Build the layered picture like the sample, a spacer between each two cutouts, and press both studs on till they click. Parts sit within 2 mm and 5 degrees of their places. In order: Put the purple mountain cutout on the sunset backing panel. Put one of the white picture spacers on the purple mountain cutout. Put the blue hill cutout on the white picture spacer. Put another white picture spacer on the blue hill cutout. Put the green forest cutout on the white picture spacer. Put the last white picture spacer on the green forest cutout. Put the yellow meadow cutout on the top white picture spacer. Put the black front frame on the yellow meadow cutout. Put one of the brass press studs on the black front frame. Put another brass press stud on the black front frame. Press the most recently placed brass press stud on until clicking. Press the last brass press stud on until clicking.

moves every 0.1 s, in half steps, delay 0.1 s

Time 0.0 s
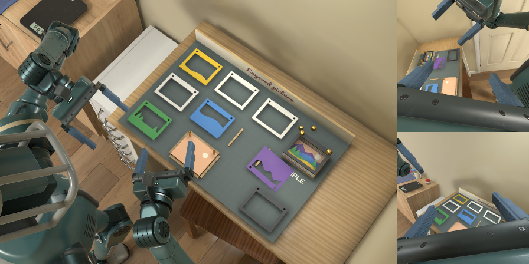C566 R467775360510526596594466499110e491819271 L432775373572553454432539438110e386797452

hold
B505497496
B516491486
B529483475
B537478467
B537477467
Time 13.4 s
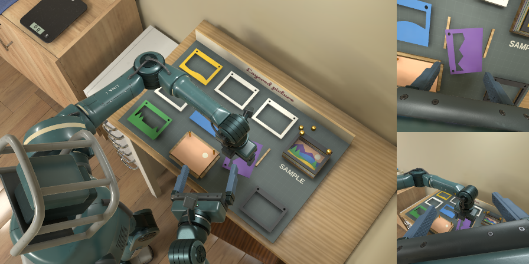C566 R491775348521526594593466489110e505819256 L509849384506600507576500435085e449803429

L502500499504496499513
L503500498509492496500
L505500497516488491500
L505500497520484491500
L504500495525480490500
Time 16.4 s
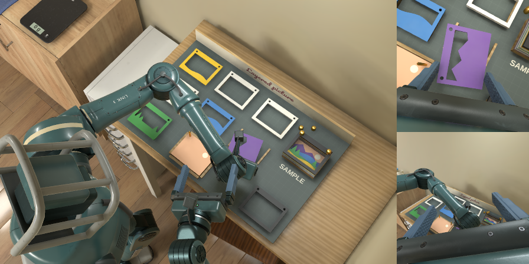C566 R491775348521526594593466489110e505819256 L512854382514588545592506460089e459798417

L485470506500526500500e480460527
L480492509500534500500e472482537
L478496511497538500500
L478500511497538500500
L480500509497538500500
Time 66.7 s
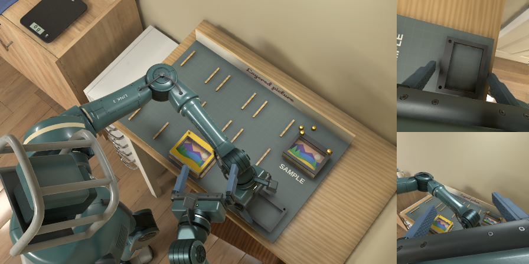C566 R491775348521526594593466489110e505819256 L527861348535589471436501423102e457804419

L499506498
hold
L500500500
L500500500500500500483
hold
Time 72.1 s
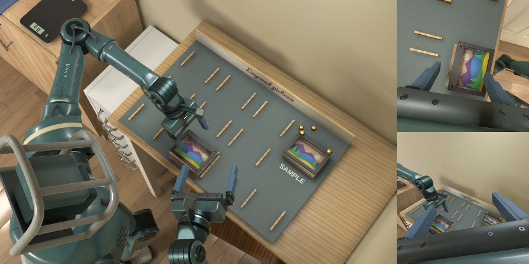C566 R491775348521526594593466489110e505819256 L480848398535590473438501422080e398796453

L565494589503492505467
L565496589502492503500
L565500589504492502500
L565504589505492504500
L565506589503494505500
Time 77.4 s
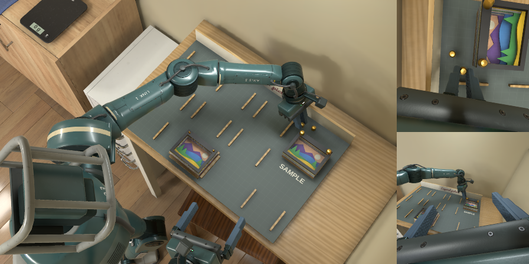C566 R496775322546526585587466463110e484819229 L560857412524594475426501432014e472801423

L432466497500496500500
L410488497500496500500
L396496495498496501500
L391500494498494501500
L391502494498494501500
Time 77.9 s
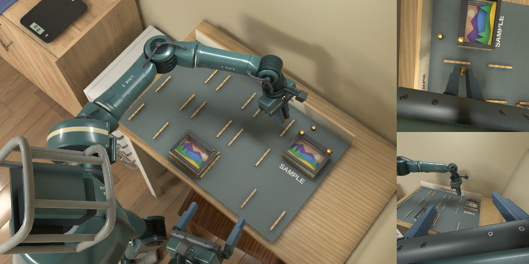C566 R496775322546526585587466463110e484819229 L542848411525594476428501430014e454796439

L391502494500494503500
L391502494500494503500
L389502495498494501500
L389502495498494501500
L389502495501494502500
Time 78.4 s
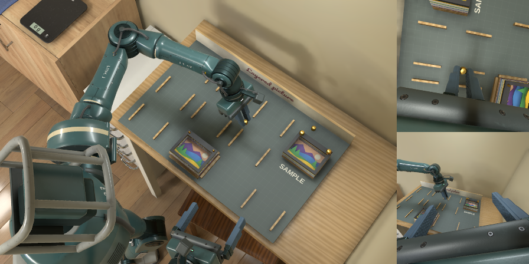C566 R496775322546526585587466463110e484819229 L513848410527594477433501426014e429796451

L391502494501494502500
L393502495498494501500
L399502496498494501500e400500497
L411506495498494501500e410504490
Re501500502 L426510496e422506487
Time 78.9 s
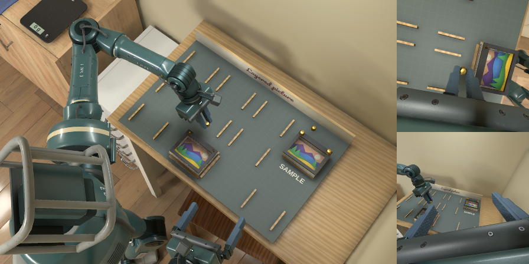C566 R496775322546526585587466463110e484819229 L485848408528594479437501422014e402796453

L442512497
L459514497
L474512498501500502500
L490506500
hold
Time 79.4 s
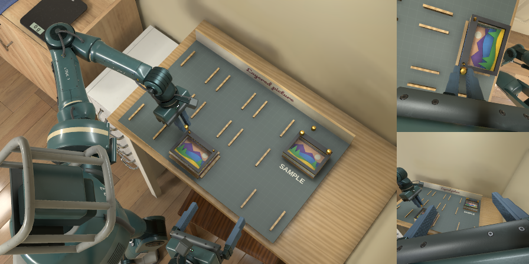C566 R496775322546526585587466463110e484819230 L471851407528594479439501421014e387796450

hold
L502500499
L508502494
L516502491
L516502491
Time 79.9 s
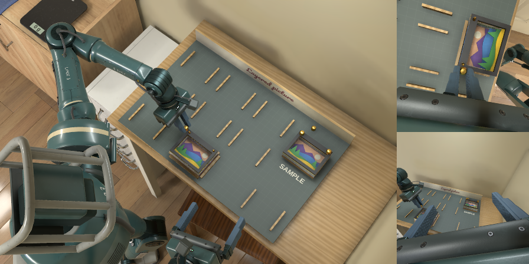C566 R496775322546526585587466463110e484819230 L471852407528594479438501421014e388796450

L510504493
L505506497
L502508499
L500512500
L500516500
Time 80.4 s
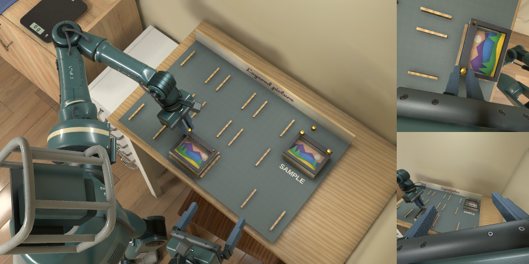C566 R496775322546526585587466463110e484819230 L473853405528594479439501421014e391796451

hold
L500504500
hold
hold
L500502500500500500518
hold
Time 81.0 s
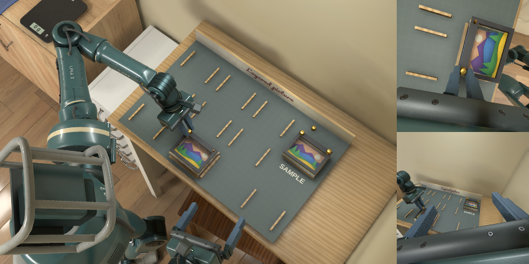C566 R496775322546526585587466463110e484819230 L473855405528594479439501421014e392796451

hold
hold
L500488500
L503468500
L519462499500494500508
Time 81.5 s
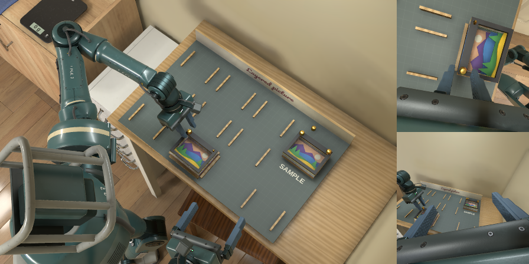C566 R496775322546526585587466463110e484819230 L473853405528594479439501421032e391796451

L546470499500482497500
L573482500500470497500
L589488501499464496500
L596492501499462496500
L597492502499462496500
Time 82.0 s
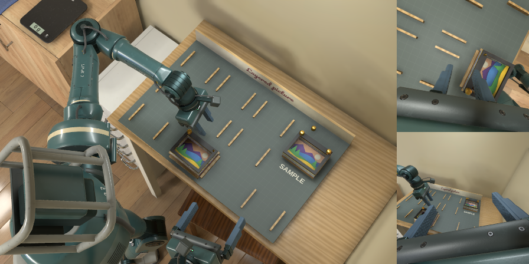C566 R496775322546526585587466463110e484819230 L490847405534593486458501409040e405796453

L597492502501462494500e591496494
Re498500497 L594494502501462494500e587490488
L594498502501462494500
L596498504501462494500
L594500502500460493500
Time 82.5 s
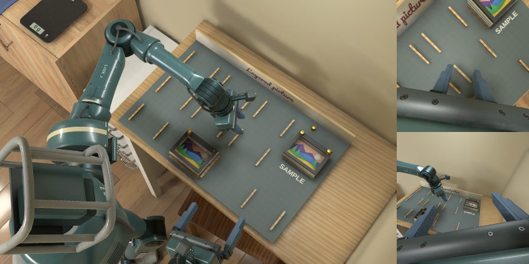C566 R496775322546526585587466463110e484819229 L516845406540592499492503400040e430795451

L594502502500460493500
L594506502499462496500
L594508502499462496500e581500455
L593510503501462494500e579500449
L593510503501462494500e576500441
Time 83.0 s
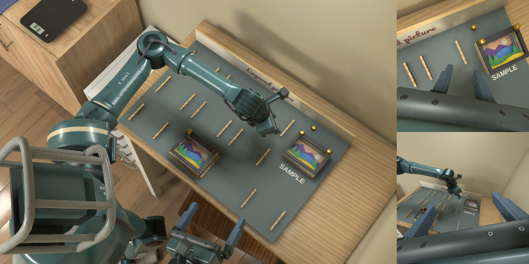C566 R496775322546526585587466463110e484818229 L541847406542590513528501404040e452796441

L588512504501464494500
L581510504501466494500
L566508503499472496500
L547504501500480497500
L527504503500488497500
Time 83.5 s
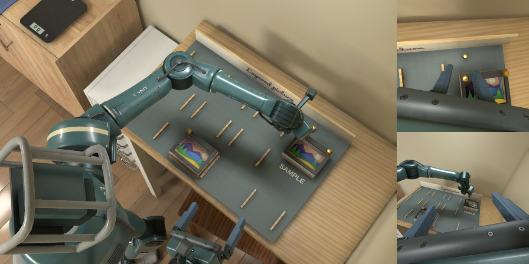C566 R496775322546526585587466463110e484818229 L562849407539588525555499416040e470797425

L511502502
hold
hold
hold
L507518507500500503492
L518536515
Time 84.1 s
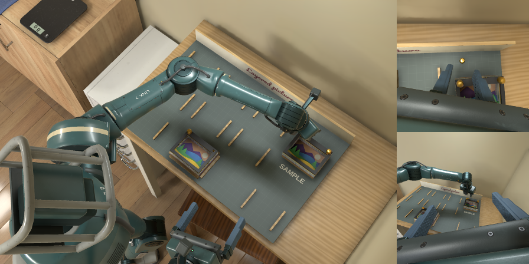C566 R496775322546526585587466463110e484819229 L564849407539588527558499418040e473797421

L524550517498500504500
L527552518
L522546514
L514536510
L506524505
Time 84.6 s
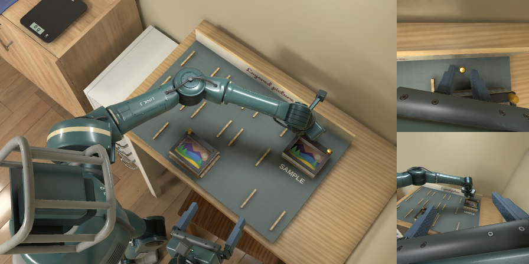C566 R496775322546526585587466463110e484819229 L570861411537589526558500418032e477803415

L502516503
hold
hold
L500500500500500500478
L500500500
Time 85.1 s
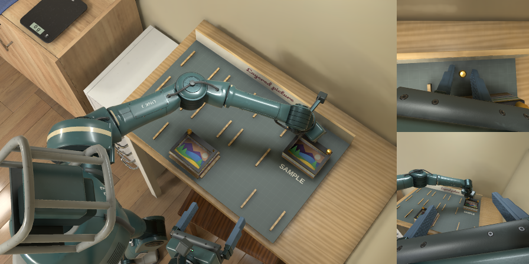C566 R496775322546526585587466463110e484819229 L571864412537589526558500418032e477805413

hold
hold
hold
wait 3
L500480500
L500458500
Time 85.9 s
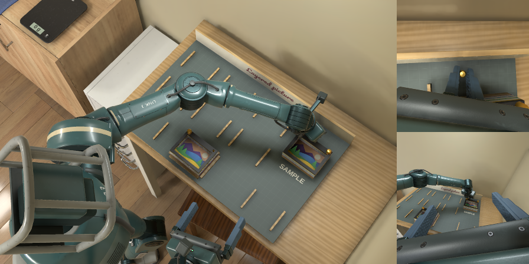C566 R496775322546526585587466463110e484819229 L571864412537589526558500418014e477805413

L500432500
L496420498498502501500
L471436491498512501500
L442466484500524500500
L420488483500532500500
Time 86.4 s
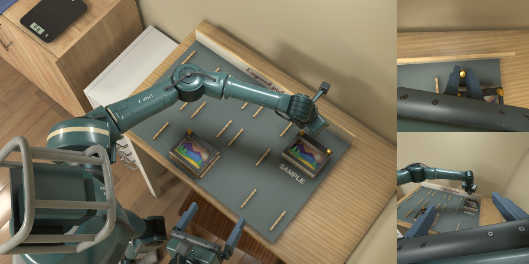C566 R496775321546526585587466463110e484819229 L568849411538589524555499416014e475798418

L412498479500536500500
L409502476500538500500e429496570
L408504474501538502500e432492560
L407502475500536503500
L409502476498538501500
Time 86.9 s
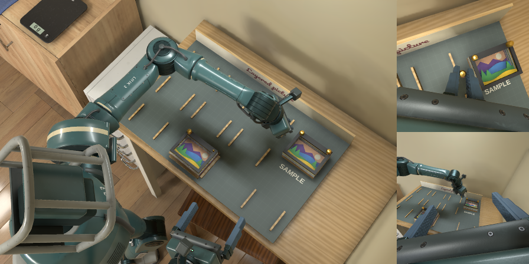C566 R496775322546526585587466463110e484819229 L546847405545589512526500403014e457796437

L409502476498538501500
L407504475500538500500
L407502475500538500500
L407502475500536503500
L407502475500536503500
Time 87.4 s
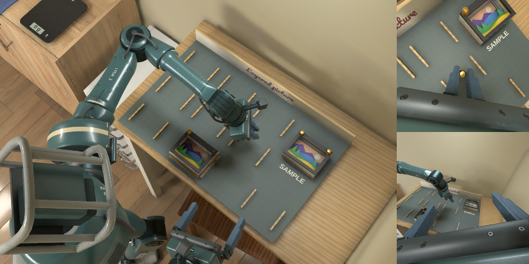C566 R496775322546526585587466463110e484819229 L522847399546589497492501400014e438797448

L409502476500538500500
L421502478500536500500
L433502481498532501500
L444508486500522503500
L449512487500510500500
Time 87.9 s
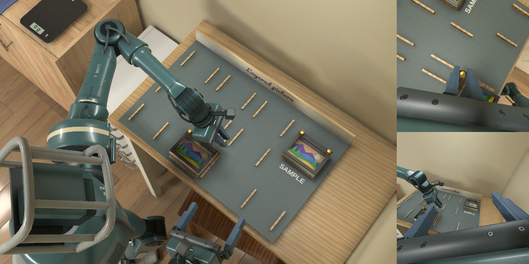C566 R496775322546526585587466463110e484819229 L500848393542589483461501408014e420797453

L459514490500504500500
L468512493
L483508497
L494504499
hold
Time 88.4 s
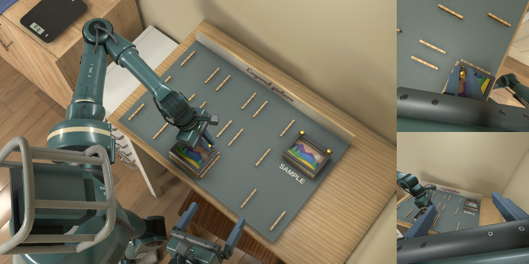C566 R496775322546526585587466463110e484819229 L490851391541589481456501410014e413797453

L500500500
L502500499
L509500496
L517502493
L518504495
L514504495
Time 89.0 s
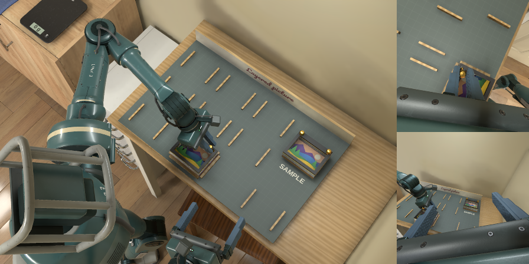C566 R496775322546526585587466463110e484819229 L491851390541589480456501410014e415797453

L506506498
L502508499
L500514500
L500516500
hold
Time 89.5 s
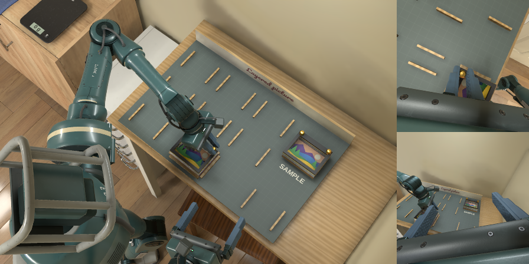C566 R496775322546526585587466463110e484819229 L493853389541589480456501410014e418798453

L500502500
hold
hold
L500502500500500500510
L500502500500500500509
hold
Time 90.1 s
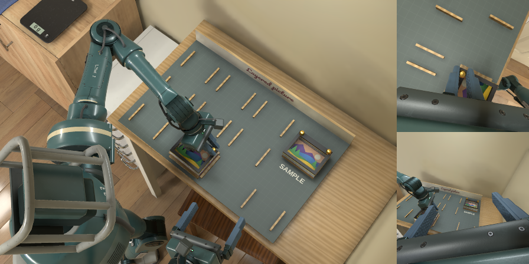C566 R496775322546526585587466463110e484819229 L493854389541589480456501410019e418798453

hold
L500490500
L502474499
L502470499503500505477
L497484500508500514500
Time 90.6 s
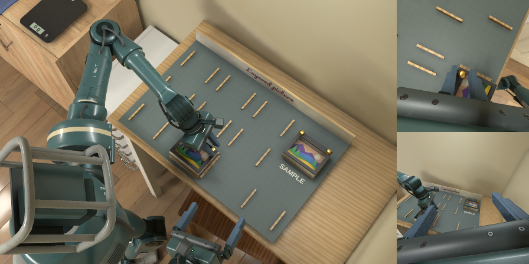C566 R496775322546526585587466463110e484819229 L493852389541589480456501410023e417797453

Re500502500 L498496501511500522500e544492493
L497500502512500528500
L497498502514500530500
L496498501514500527500
L498498501511500522500
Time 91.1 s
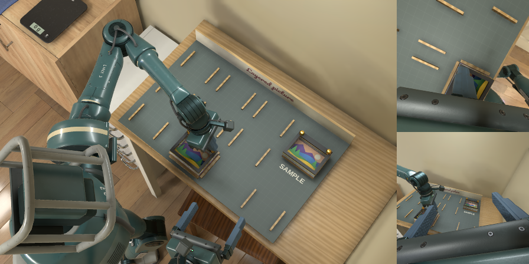C566 R496775322546526585587466463110e484819229 L493850389523597489456500410000e429796451

L498500501508500514500
L498500501504500509500
hold
L500506500
L500516500
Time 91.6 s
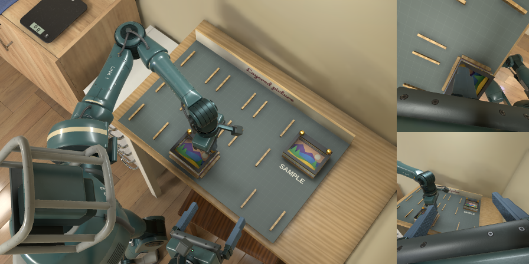C566 R496775322546526585587466463110e484819230 L492850390510599495456500410000e437795449

L500520500
L500518500
L499518498
L500522500
L500528500
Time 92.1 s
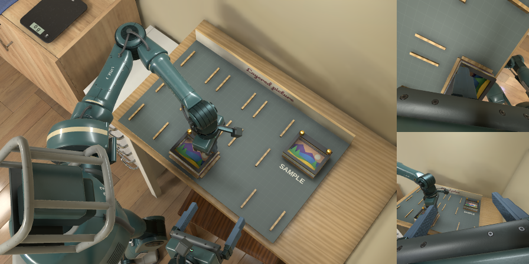C566 R496775322546526585587466463110e484819230 L492852390511599495456501410000e437796449

L500534500
L500534500
hold
hold
L500516500
L498500501
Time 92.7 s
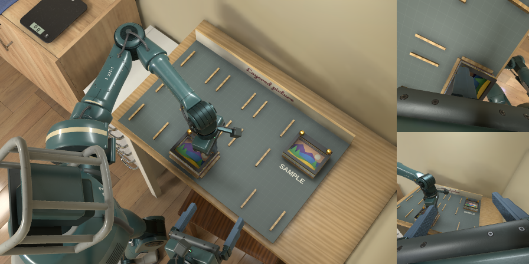C566 R495775321546526585587466463110e484819229 L492853390512599496456501410000e436796449

L487484509
L472472522
L452476539
L438492554
L438498554
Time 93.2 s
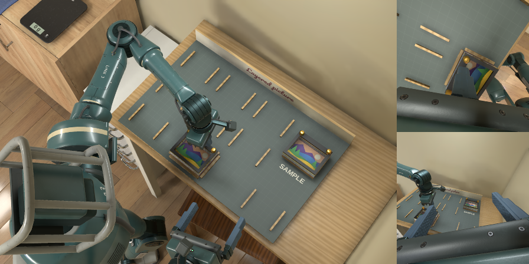C566 R496775322546526585587466463110e484819230 L486849394511599495456500410000e429796451

L444500545
L460508530
L477518519
L491524509
L498524504
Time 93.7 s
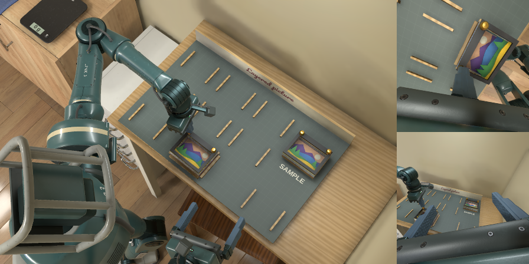C566 R496775322546526585587466463110e484819230 L474850404511599495456500410000e409796453

L500522500
L500522500
L500530500
L500536500
hold
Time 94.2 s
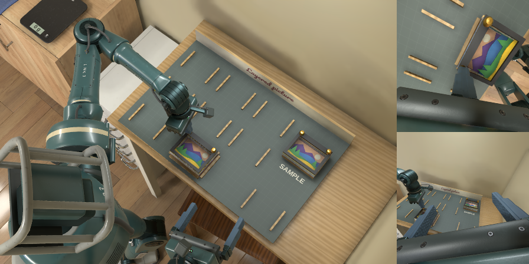C566 R496774321546526585587466463110e484819229 L473853405511599496456501410000e408796453

L502536499
hold
hold
L502518499
L502496499498500504540
L504468492497500500540
